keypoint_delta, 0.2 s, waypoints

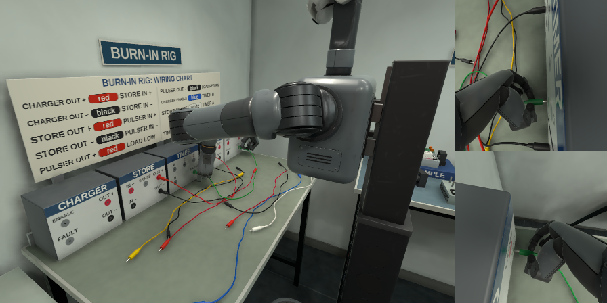R 98 462 1347, -51 85 -9, 70 47 53, 0, tips 17 34 108, 25 55 109, 6 45 63, -14 43 56. L -116 463 1001, -14 77 62, 1 -62 78, 0, tips 16 -34 107, 25 -55 109, 6 -45 63, -14 -43 56. Base. Camera 495, 0 33 94, 100 0 0

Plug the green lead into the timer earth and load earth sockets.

R497497505505503495505503495t501508496i500493496m500500500r500500500 L492495500511505497512505496t504491496i499508495m500500501r500500500 B500500500
